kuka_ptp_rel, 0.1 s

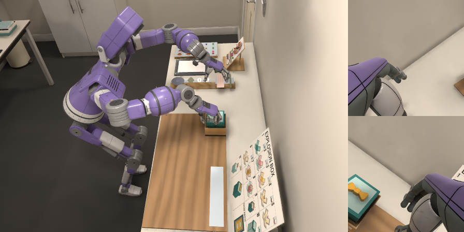R joints -22 125 57 95 87 -54 39, 614 -276 183, 0 0 -100, 100 5 0, 34, tips 15 22 124, 23 71 125, 6 72 126, -10 40 66. L joints 125 27 -81 88 59 -82 61, 640 56 166, 0 0 -100, -100 0 0, 96, tips 15 12 123, 24 -105 125, 7 -107 125, -10 -40 66. Torso joints 330. Base. Camera 661 -1304 1269, -14 69 -71, 99 11 -10

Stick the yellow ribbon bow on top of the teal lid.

R: PTP_REL {A1 -0.18, A2 -0.30, A3 0.30, A4 -0.09, A5 -0.02, A6 -0.15, A7 -0.37}
